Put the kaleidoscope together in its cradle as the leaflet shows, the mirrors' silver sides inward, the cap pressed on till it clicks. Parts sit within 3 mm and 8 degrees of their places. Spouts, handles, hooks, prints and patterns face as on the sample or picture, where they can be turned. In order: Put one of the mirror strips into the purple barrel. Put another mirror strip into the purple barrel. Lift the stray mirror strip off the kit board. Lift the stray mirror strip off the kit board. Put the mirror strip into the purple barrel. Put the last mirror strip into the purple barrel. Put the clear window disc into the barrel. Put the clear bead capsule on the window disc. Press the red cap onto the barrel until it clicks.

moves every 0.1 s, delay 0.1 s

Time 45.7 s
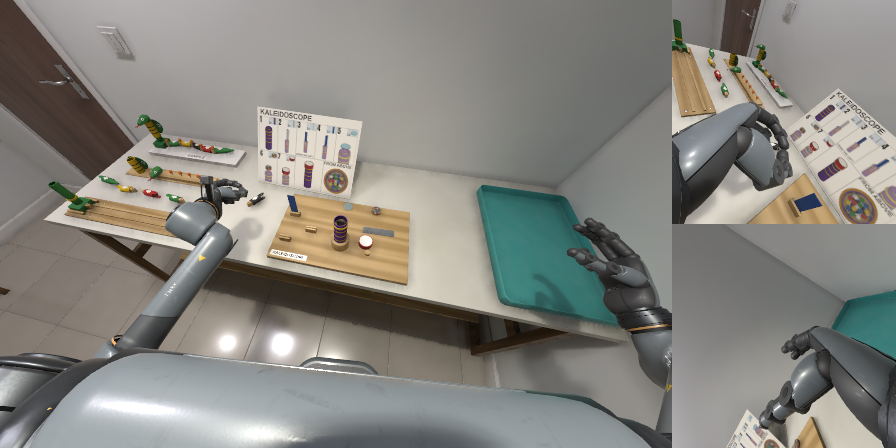C555 R620594308436487576574514565089t517494624i528598625m506599625r487540567e572608189 L433620370558549565579484441000t517465608i525445609m506456570r487459563e401609239 E505554

R500500500t500510500i499488500m500488500 L538505501494509507500t500510501e496497520
Rt500510500i499488500m500488500 L546506501493510509500t500505499m500500501e497497527
Rt500511500i499489500m500488500 L551506500492512510500e501499532
Rt500510500i499488500m500488500 L552507500492512510500e506500534
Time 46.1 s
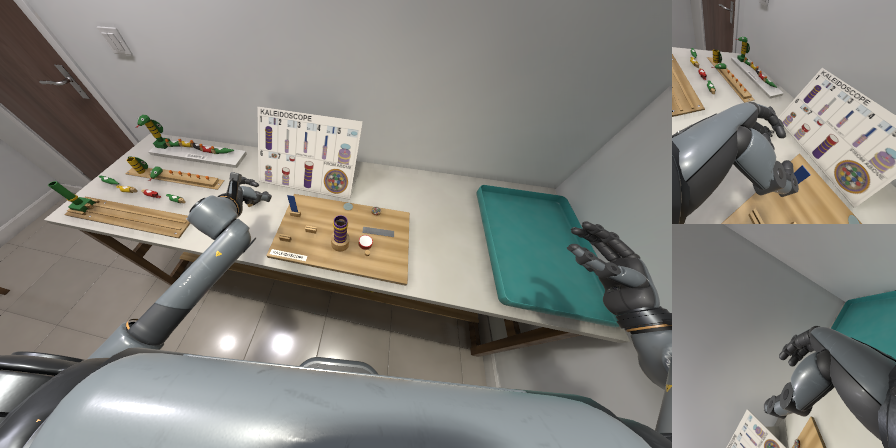C555 R620594308436487576574514565060t517507624i527583625m506584625r487540567e572608189 L450622369560560553573486433021t517480609i526427609m506456575r487460566e401609247 E505554

Rt500509500i499488500m500488500 L553506500493512510500e510501536
Rt500509500i499495500m500495500 L553507500493512511500e515501537
Rt500510500i500495500m500495500 L553507500494512511500e519500537
Rt500505499i500495499m500496499r500500499 L553506500495512511500e522499537
